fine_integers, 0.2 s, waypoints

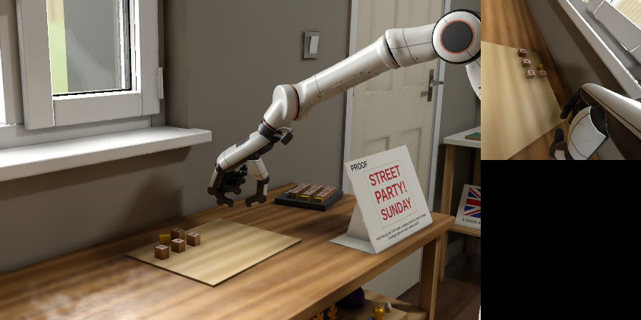R 759 -71 802, 0 -13 -99, 93 38 -5, 12, tips 25 42 155, 25 90 156, 9 62 105, -14 57 94, -31 55 84. Base. Camera 179 1162 1218, 42 -88 -21, -90 -43 1
75888,-7067,80154,17094,25467,-1638,1221,2453,4248,15478,2454,9044,15644,930,6153,10533,-1400,5705,9394,-3057,5534,8443,0,0,0

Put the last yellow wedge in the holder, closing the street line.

77963,-1693,79901,15741,26032,-1817,1210,2414,4279,15513,2431,9017,15629,924,6161,10524,-1403,5710,9390,-3034,5579,8422,0,-5,0
